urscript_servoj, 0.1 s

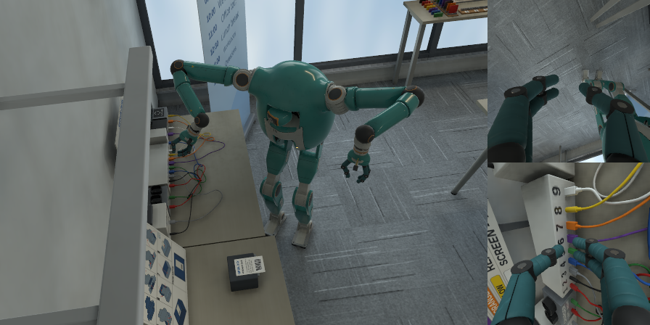R joints 56 100 -63 135 43 -84 -57, 386 -472 850, 31 -54 -79, -43 66 -62, 13, tips 0 -16 146, 12 14 146, -12 14 146. L joints 83 114 -61 122 -69 82 -60, 361 405 986, 1 -5 -100, 1 -100 5, 30, tips 0 24 145, 12 -23 146, -12 -23 146. Torso joints 434. Base. Camera 1700 592 2312, -64 -34 -69, -42 90 -5
servoj([0.9852, 1.7391, -1.0913, 2.3584, 0.7558, -1.4655, -0.9884]) # right
rq_move(229) # right
set_thumb([0.000, -0.016, 0.146]) # right
set_index([0.012, 0.014, 0.146]) # right
set_middle([-0.012, 0.014, 0.146]) # right
servoj([1.4542, 1.9980, -1.0642, 2.1229, -1.2033, 1.4250, -1.0418]) # left
rq_move(194) # left
set_thumb([0.000, 0.024, 0.145]) # left
set_index([0.012, -0.023, 0.146]) # left
set_middle([-0.012, -0.023, 0.146]) # left
set_torso([0.434])
set_base([0.000, 0.000, 0.0000])

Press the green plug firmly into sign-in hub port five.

servoj([1.0627, 1.6266, -1.1278, 2.2545, 0.7560, -1.5051, -1.0223]) # right
set_thumb([0.000, -0.016, 0.145]) # right
servoj([1.4583, 2.0036, -1.0607, 2.1241, -1.1991, 1.4273, -1.0434]) # left
set_middle([-0.012, -0.024, 0.146]) # left
set_torso([0.432])
